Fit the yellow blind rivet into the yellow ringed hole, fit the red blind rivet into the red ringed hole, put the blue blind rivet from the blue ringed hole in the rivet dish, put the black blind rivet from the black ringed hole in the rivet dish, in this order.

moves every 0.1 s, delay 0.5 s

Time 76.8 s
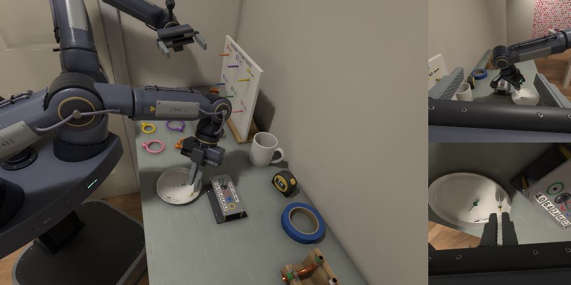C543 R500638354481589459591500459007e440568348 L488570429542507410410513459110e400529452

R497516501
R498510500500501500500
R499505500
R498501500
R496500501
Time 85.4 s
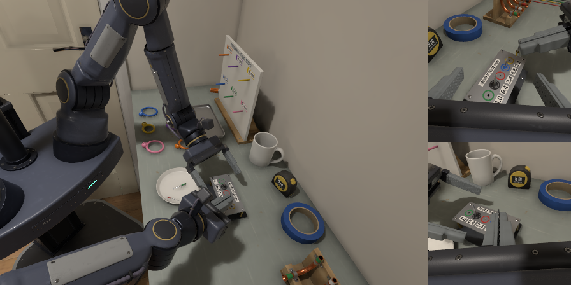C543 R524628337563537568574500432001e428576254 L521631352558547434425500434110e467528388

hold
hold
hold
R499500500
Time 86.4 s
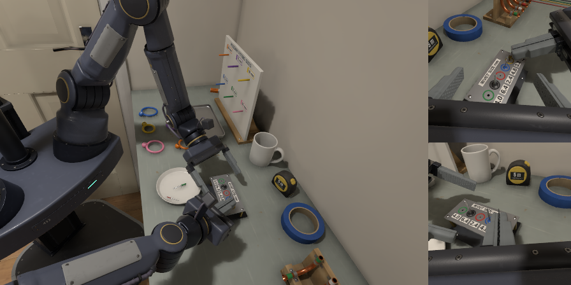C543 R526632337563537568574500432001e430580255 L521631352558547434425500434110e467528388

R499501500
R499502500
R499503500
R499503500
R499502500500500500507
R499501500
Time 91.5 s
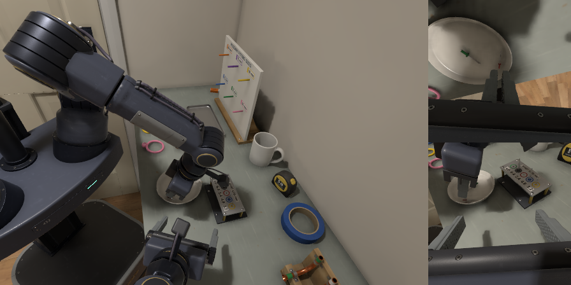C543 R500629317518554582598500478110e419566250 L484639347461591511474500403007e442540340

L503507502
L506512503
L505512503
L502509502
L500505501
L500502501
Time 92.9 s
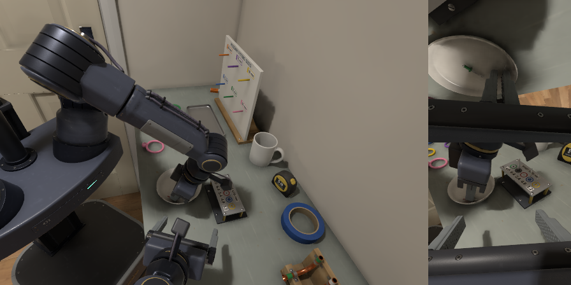C543 R500629317518554582598500478110e419566250 L486645349461591510474500403007e447544339

hold
hold
hold
L500501501500500499497
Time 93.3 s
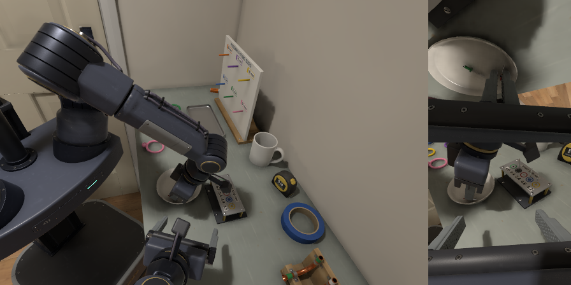C543 R500629317518554582598500478110e419566250 L486644348462591514466500406007e446544339

hold
hold
hold
hold
hold
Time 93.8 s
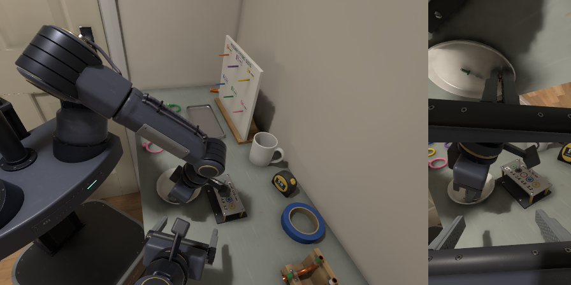C543 R500629317518554582598500478110e419566250 L486645348462591515463500407007e446544339

hold
L499502501
hold
hold
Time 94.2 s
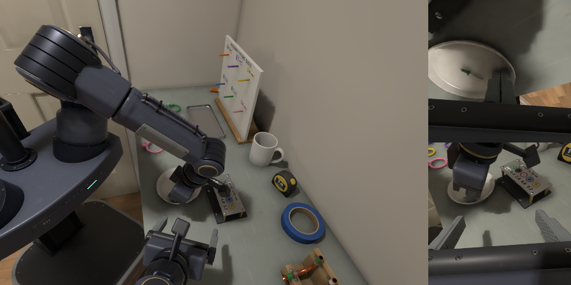C543 R500629317518554582598500478110e419566250 L486645348463591515462500407000e446544339

L499502501500500500508
hold
hold
hold
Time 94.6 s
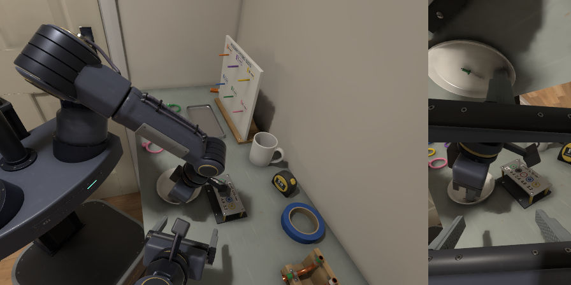C543 R500629317518554582598500478110e419566250 L486645348463591515462500407000e446544339

L498499501
L497492501
L495487502
L493486504
L493490504
hold
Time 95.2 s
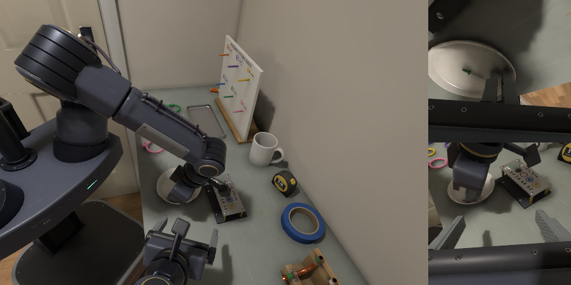C543 R500629317518554582598500478110e419566250 L486645348463591516462500407006e446544339

L499498501
hold
hold
L504506498500492500500
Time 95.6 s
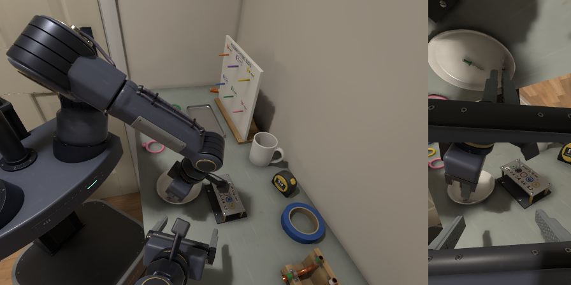C543 R500628317518554582598500478110e419566250 L484641348463591515462500407006e443541340

L508512496500485500500
L506512498500489500500
L502509500
L500505501
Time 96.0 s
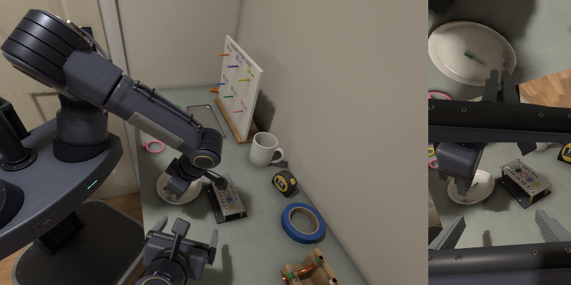C543 R500629317518554582598500478110e419566250 L484639349462591515462500407006e442540341

L500502502
L500500504
L500500505
L500498504
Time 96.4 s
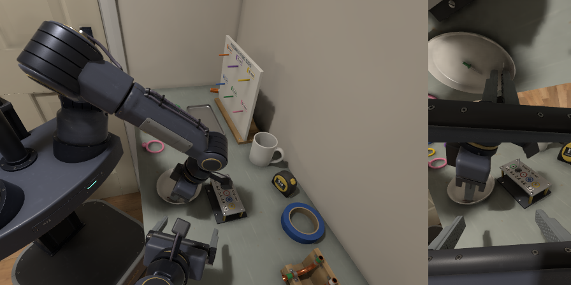C543 R500629317518554582598500478110e419566250 L486644348460591510476500403006e446543340

L499497502500501500500
L499497499500507500500
L498499497500513500500
L498503497500510500500
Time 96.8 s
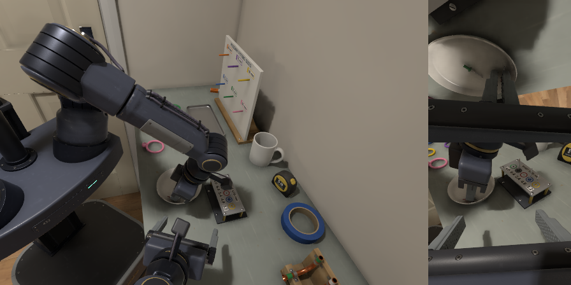C543 R500629317518554582598500478110e419566250 L486645348461591510476500403006e447544340

L499505499
hold
hold
L500501501499500500497
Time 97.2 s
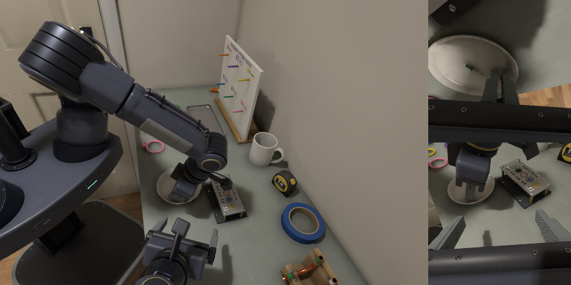C543 R500629317518554582598500478110e419566250 L486644348461591513469500405006e446543340

hold
hold
L499501500
hold
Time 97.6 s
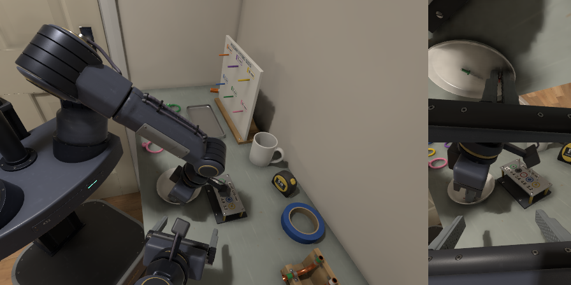C543 R500628317518554582598500478110e419566250 L486645348462591515463500407006e446544339

hold
hold
hold
L499502501500500500508
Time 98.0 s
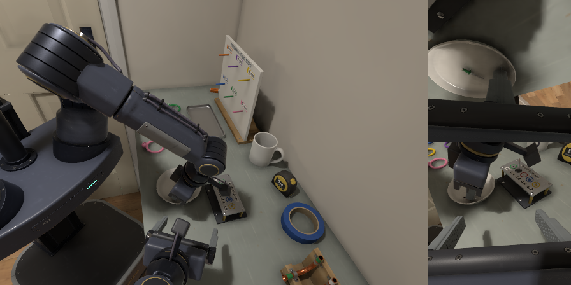C543 R500629317518554582598500478110e419566250 L486645348462591515463500407000e446544339

hold
hold
hold
hold
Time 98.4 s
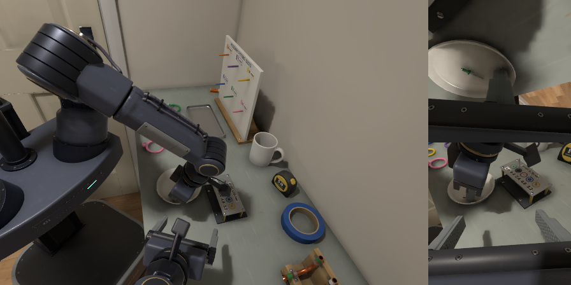C543 R500629317518554582598500478110e419566250 L486645348462591515463500407000e446544339

hold
hold
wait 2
L499497501
L498490501
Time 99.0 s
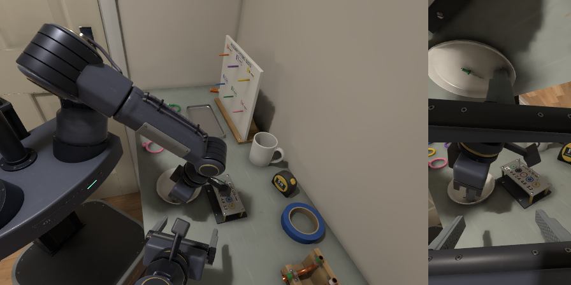C543 R500629317518554582598500478110e419566250 L486645348462591515463500407000e446544339

L495486502
L492486504
L494491504
L497496502
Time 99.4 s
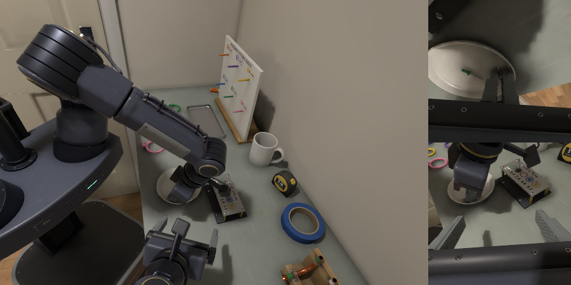C543 R500629317518554582598500478110e419566250 L486645348462591515463500407006e446544339

hold
hold
L501501500500494499500
L502503499500489499500e503505496
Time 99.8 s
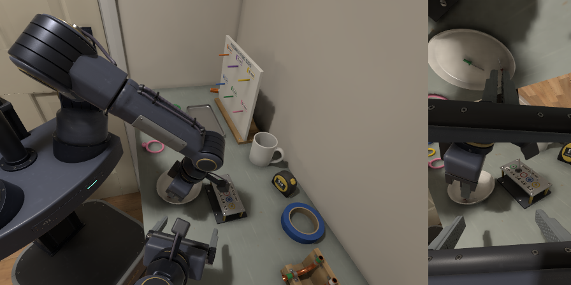C543 R500628317518554582598500478110e419566250 L484641348462591515463500407006e443541341

L503504499500487499500
L503505499500486499500e504509494
L502505499499486499500e501512491
L502504499499487499500e502511492
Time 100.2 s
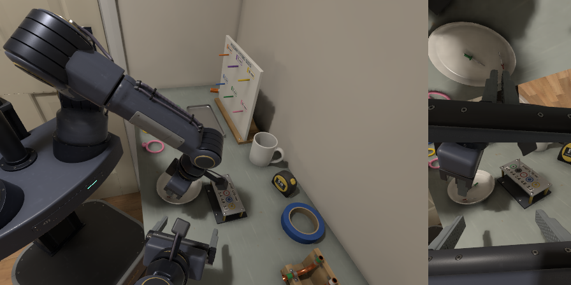C543 R500629317518554582598500478110e419566250 L484640348462591514464500407006e443540341

L501505500500493500500e504507496
L500507501
L500507500
L499505500
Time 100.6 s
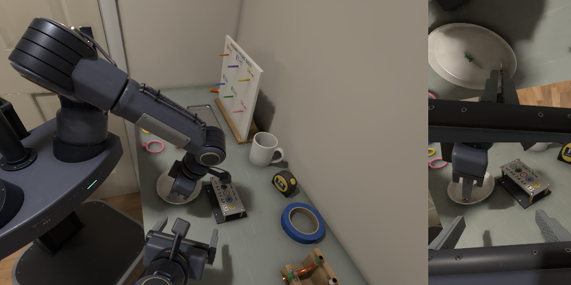C543 R500629317518554582598500478110e419566250 L485642348461592507484500401006e444542339

hold
L499501501
hold
hold
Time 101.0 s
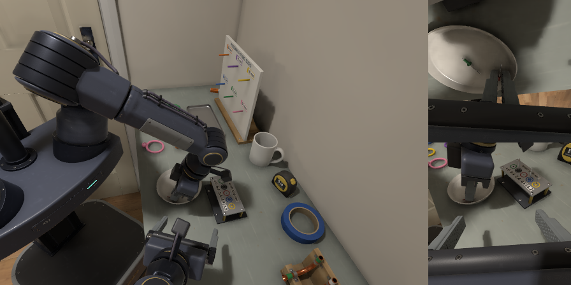C543 R500629317518554582598500478110e419566250 L486645348461592503493500400006e445545337

L499501501500500500497
hold
hold
hold
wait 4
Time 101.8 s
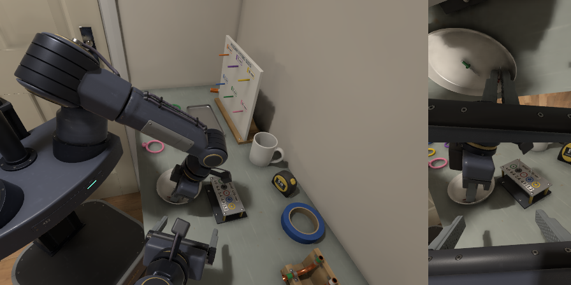C543 R500629317518554582598500478110e419566250 L486645347461592503493500400006e445546337

L499501501500500500508
hold
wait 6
L498497501
L497491501
